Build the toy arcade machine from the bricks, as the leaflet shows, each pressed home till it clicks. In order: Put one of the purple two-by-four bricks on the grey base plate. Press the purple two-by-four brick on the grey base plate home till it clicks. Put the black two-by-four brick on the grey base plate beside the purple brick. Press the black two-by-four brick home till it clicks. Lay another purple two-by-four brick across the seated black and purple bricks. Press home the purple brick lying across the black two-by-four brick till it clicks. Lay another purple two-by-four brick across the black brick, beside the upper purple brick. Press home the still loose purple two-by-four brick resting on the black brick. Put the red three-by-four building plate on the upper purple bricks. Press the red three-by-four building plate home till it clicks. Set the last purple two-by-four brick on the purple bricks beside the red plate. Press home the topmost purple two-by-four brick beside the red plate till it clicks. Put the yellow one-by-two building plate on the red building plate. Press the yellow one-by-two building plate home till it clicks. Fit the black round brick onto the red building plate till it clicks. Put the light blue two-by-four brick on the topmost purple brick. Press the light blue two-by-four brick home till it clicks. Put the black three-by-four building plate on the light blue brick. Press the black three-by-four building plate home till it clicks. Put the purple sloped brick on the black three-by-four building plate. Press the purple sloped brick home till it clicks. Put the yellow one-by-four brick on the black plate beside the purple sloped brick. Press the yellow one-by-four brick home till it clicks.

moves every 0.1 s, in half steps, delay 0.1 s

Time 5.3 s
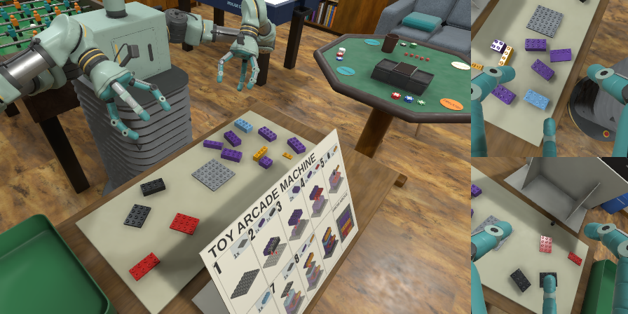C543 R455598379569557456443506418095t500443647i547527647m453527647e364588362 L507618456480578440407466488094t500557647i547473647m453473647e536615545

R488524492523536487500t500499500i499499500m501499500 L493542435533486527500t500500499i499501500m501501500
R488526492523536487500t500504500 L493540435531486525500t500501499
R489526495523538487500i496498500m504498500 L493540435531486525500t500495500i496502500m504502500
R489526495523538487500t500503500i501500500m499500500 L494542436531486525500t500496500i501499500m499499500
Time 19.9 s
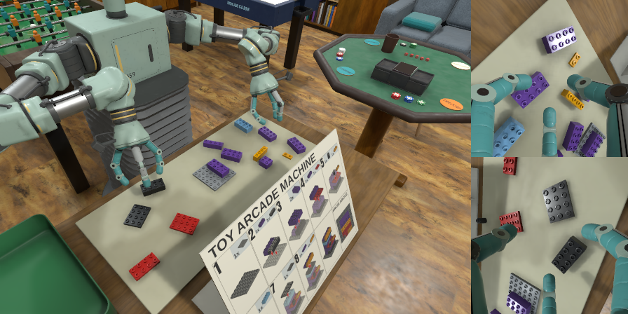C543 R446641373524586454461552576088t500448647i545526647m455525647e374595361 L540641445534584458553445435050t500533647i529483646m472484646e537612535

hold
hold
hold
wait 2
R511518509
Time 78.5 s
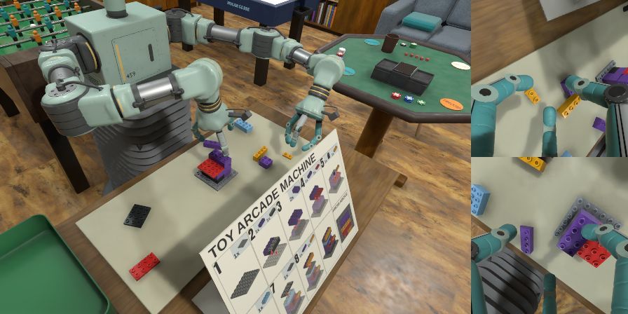C543 R494634408509597521437522425087t500448646i545526647m456526647e422584375 L555643415466580450455440434046t500531646i527484647m473485646e532599500

R487518520478498522500
R492524509487498513500
R495528504
R495530504499500502500
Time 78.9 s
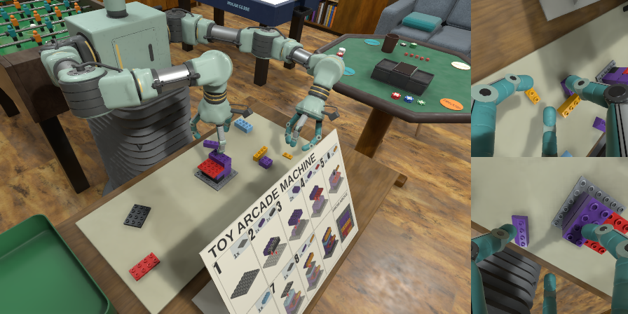C543 R491638411497599510437506423087t500448646i545526647m456526647e427581380 L555643415466580450455440434046t500531646i527484647m473485646e532599500

R496534507
R493538510m499500499
R492546512
R493542507
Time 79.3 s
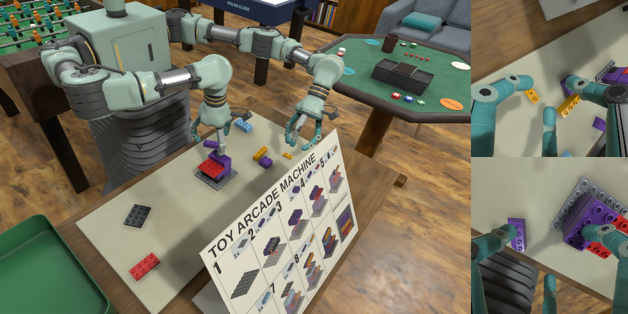C543 R491641412498600508437505423088t500448646i546527645m456526647e428582379 L555642415466580450455440434046t500531646i527484647m473485646e532599500

R494538506i498498503
Ri498497504
Ri497496505
hold
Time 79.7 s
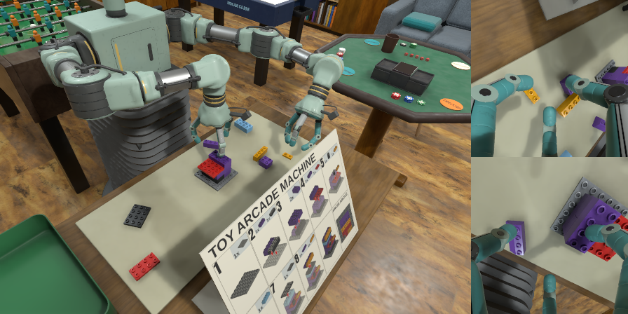C543 R491642412500600504436503423090t500448646i547529643m455526646e428583380 L554642415466580450455440434046t500531646i527484647m473485646e531600500

R492530504i497495506 L497502501
R493518500 L488518507
R495502497i497495506 L478536514500502500500
R496488495i497495505 L477550516
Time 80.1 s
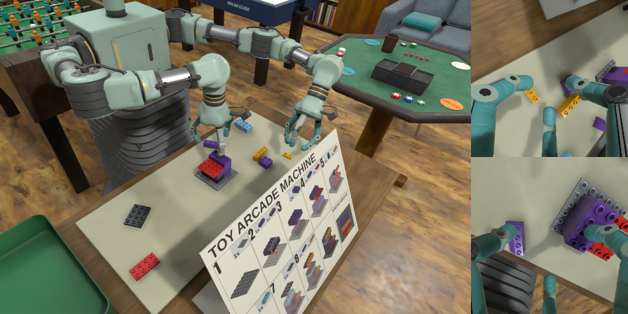C543 R491641412500600504437503423089t500448646i546527646m455526646e428582380 L554644416466580450455440434046t500531646i527484647m473485646e532602503

R498478496 L481550514
R497468498 L487538508
R496460499 L491524506t500497500i497502500m503502500
R494458501i501501497 L493512503t500489500i491505500m509505500
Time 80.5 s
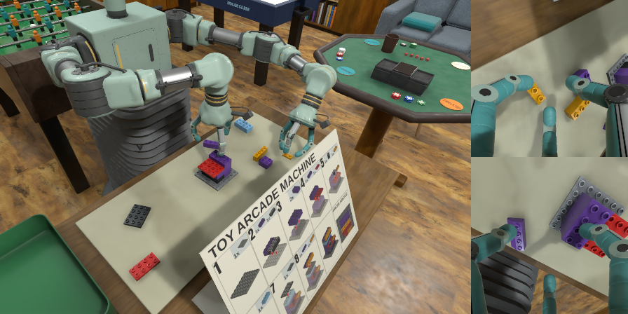C543 R491638411497600509437504423086t500448646i543523650m455526646e427579380 L551653418465580451454440435045t500531646i527485647m473485646e534606507

R496462502i502503497 L494506501t500497500i496502499m504502499
R496476502i502503497 L496504499t500499500i498501500m502501500
L496504499t500499500i499500500m501500500
Lt500495499i495503499m505503499
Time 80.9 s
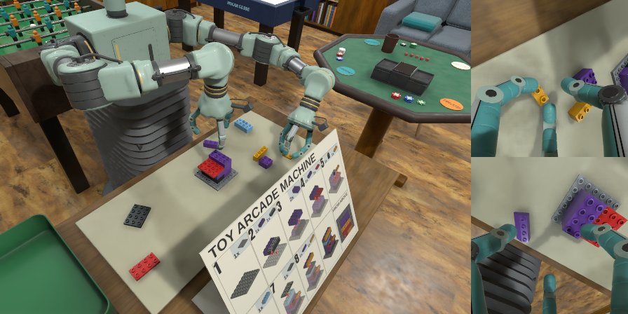C543 R491632411497599510437505423088t500448646i544525647m455526646e427577381 L551655418465580451454440435034t500526646i522487646m478488646e534607507

R498496499 Lt500498500i498502500m502501500
Li499501500
Lt500497499i495502498m505502498
Lt500496499
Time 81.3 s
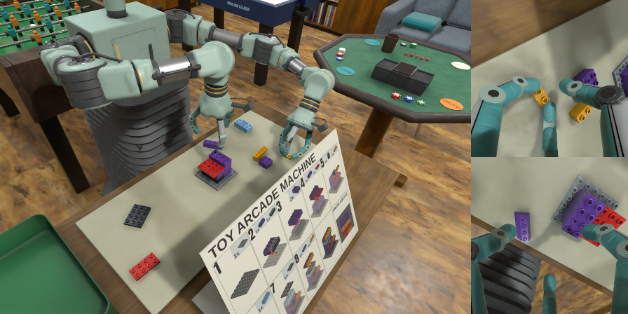C543 R491632411497599510437505423088t500448646i545526647m455526646e427576381 L551655418465580451454440435029t500523646i520489646m480489646e534608507

Li495502498
hold
hold
L496496499
hold
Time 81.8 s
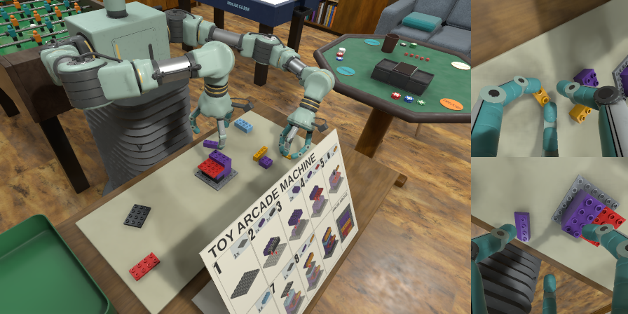C543 R491632411497599510437505423088t500448646i545526647m455526646e427576381 L551655417465580451454440435025t500519645i519490646m480490646e534608507

hold
hold
R498502474502510494500t500504500i496498500m504498500 L497492501
R499504447503520488500t500512500i490494500m510494500 L497482501
R499506418506528480500t500512500i490494500m511494500 L493454500
